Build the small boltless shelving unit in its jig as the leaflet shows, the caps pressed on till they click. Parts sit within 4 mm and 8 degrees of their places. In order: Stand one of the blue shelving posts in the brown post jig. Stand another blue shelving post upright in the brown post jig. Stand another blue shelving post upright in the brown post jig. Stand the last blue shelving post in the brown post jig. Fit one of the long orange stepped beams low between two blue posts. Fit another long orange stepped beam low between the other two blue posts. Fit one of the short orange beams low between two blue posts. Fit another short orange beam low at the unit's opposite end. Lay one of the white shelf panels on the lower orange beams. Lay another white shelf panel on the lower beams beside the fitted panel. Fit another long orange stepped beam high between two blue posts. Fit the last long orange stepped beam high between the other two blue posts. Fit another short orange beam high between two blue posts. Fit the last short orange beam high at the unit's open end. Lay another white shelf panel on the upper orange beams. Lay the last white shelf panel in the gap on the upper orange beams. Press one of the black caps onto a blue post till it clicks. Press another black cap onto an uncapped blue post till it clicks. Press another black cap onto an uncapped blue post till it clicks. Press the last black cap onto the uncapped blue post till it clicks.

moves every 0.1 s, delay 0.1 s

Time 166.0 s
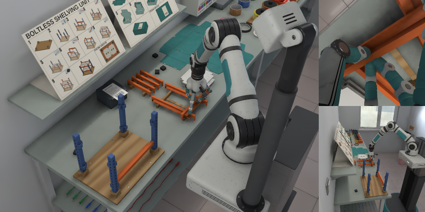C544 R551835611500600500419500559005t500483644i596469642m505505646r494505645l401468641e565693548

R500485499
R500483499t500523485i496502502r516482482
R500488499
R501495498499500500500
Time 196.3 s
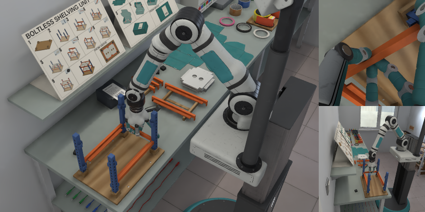C544 R481827548501600502442502419010t500485646i589471645m507510646r493510646l411471645e529675532

Rt500500499
Rt500498499m502502499r498502499
Rt500497499m502503499r498503499
hold
Rt500498501i506498497m502503501r498503501l494498497
Ri513496492m502503501r498503501l486495492
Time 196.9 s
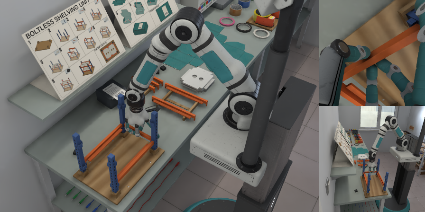C544 R481827548501600502442502419017t500482645i589471645m509512645r491513645l411471645e528676532

R501497500i515495491r498502501l484495491
R501495500i515495490m501502501r498502501l485496490
R502491500t500499501i512496491l489497492
R503487502500502501500t500500501i509497492m500500501r500500501l493498493
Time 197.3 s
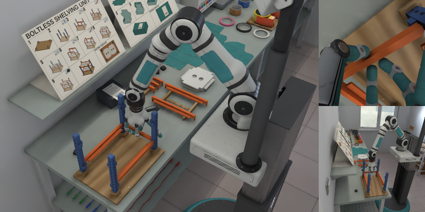C544 R481826548501600502442502419022t500481646i605466635m511515646r489515646l393465635e530674532

R508486511500511503500t500502499i505498495m499499499r501499499l495498495
R513487521500521505500t500507496i499500501m496495497r504495497l500500499
R516492530500528506500t500501500i502499499m500499500r501500500l498499498
R516497535500533506500t500504499i499500501m498497499r502498499l501500501
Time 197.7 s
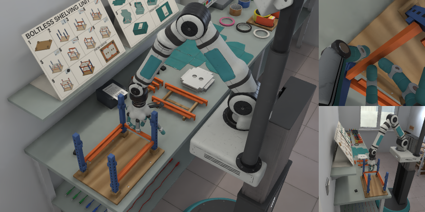C544 R484821553498600502430500429019t500483645i611464630m510514645r490514645l389464630e535671533

R512501539499535505500t500506498i494502505m497495498r503496498l503501503
R509503541498535504500t500498501i501500499m501502501r499501501l499500499
R508505543498534504500t500495502m502503502
R508506544497534504500
